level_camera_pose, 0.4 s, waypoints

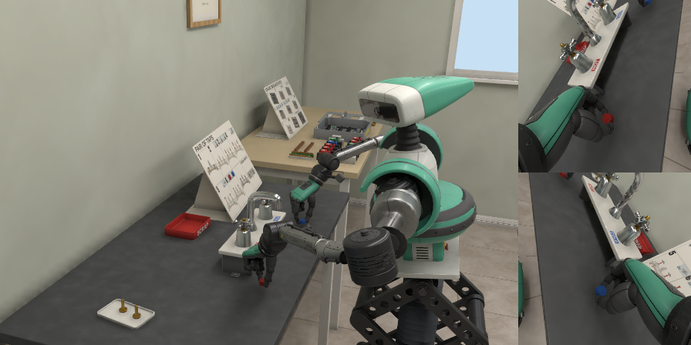R 167 780 1763, 0 100 0, -89 0 -45, 9, tips 16 30 124, 15 63 126, 6 45 64, -10 42 58, -22 41 52. L 29 779 1347, 0 100 0, 46 0 -89, 9, tips 15 -31 124, 15 -64 125, 6 -45 64, -10 -42 57, -22 -41 52. Base. Camera 812, 1 33 94, 100 -2 0
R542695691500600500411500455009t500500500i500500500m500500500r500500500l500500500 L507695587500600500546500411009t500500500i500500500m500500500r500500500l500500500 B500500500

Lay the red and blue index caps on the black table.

R542700691500600500411500455000t501509498i501491498r500499501 L507700586500600500546500411000t500493498i501507498l501501500
